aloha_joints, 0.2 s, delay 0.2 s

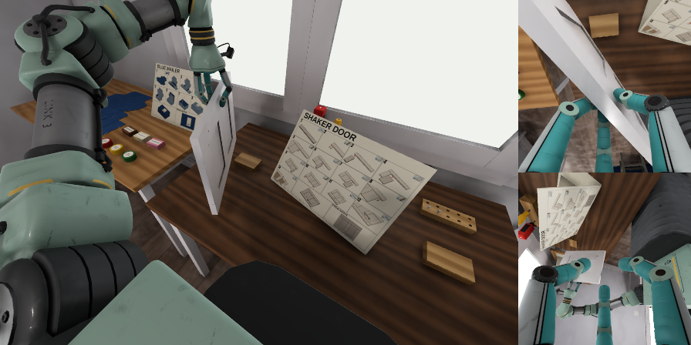R joints 104 49 -49 97 -102 134 33, 399 -196 479, 0 57 -82, -98 17 12, 46, tips 0 -31 147, 27 15 147, -27 15 147. L joints 127 55 -116 71 -116 128 -98, 507 462 335, -1 -3 -100, 41 -91 2, 11, tips 0 22 147, 2 -7 145, -8 -7 143. Torso joints 334. Base. Head 32 44. Camera 97 46 592, 61 38 -70, 53 -85 0
[2.221, 0.954, -2.026, 1.233, -2.028, 2.228, -1.709, 0.07, 0.000, 0.022, 0.147, 0.002, -0.007, 0.145, -0.008, -0.007, 0.143, 1.810, 0.851, -0.848, 1.700, -1.774, 2.347, 0.580, 0.32, 0.000, -0.031, 0.147, 0.027, 0.015, 0.147, -0.027, 0.015, 0.147, 0.334, 0.000, 0.000, 0.000, 0.558, 0.768]

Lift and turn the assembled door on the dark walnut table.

[2.160, 0.930, -2.110, 0.939, -2.005, 2.167, -2.146, 0.07, 0.000, -0.003, 0.133, -0.021, 0.012, 0.123, 0.011, 0.006, 0.128, 1.810, 0.855, -0.846, 1.703, -1.773, 2.348, 0.579, 0.33, 0.000, -0.032, 0.146, 0.027, 0.015, 0.147, -0.027, 0.015, 0.147, 0.335, 0.000, 0.000, 0.000, 0.558, 0.768]
